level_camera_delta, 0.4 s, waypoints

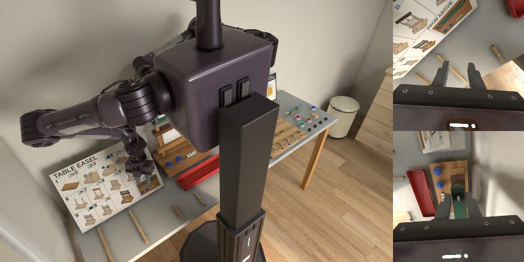R -253 741 942, 1 100 0, -57 1 82, 28. L -292 866 664, -5 100 -7, 98 4 -18, 36. Base. Camera 1797, -4 66 75, 100 7 0

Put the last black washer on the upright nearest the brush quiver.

R500458500 L500500500500500500500 B500500500
